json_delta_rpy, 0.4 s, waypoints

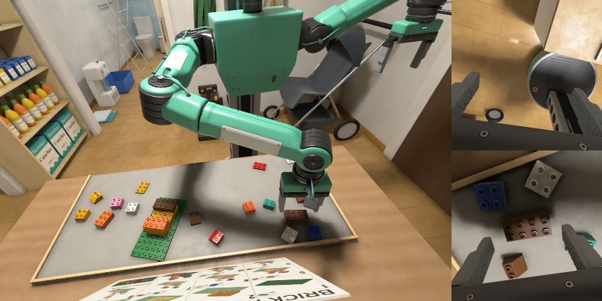R 651 -25 62, 0 1 -100, -21 -98 -1, 82. L 398 370 320, 0 0 -100, 0 -100 0, 110. Base. Camera 954 -251 567, -76 9 -65, 17 98 -7

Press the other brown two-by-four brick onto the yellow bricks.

{"right": {"position": {"x": 1.5, "y": -1.3, "z": -29.4}, "rotation": {"roll": -0.1, "pitch": 0.1, "yaw": 0.5}}, "left": {"position": {"x": 0.1, "y": -0.1, "z": 0.0}, "rotation": {"roll": 0.1, "pitch": 0.0, "yaw": 0.0}}}
